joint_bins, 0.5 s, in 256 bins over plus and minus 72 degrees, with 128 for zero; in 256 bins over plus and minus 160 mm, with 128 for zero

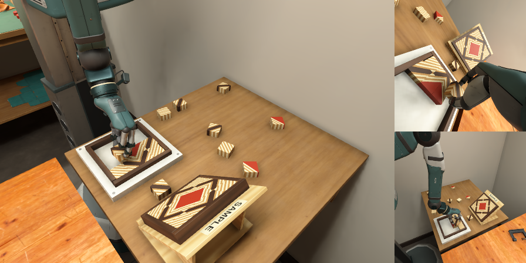R joints 23 60 131 -51 -25, 432 -158 79, -1 -27 -96, 100 -6 1, 20, tips 16 22 125, 15 71 126, 7 44 65. Torso joints 899. Base. Camera 913 -381 575, -51 54 -67, 73 68 0

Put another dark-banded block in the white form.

135 131 131 121 122 13 128 128 128 128 128 128 128 128 128 128 128 128 128
